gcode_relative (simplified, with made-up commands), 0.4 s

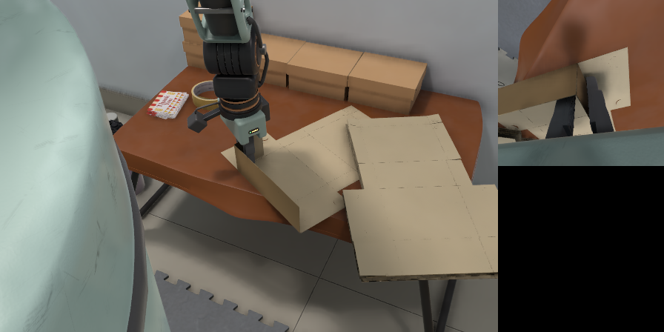R 611 -7 8, 5 -2 -100, 73 68 2, 14. Camera -5 -232 579, 71 25 -66, 29 -96 -6

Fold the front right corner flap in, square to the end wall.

G91 G1 X-16.2 Y-11.6 Z52.0 A0.1 B-0.3 C-6.6 S24.0
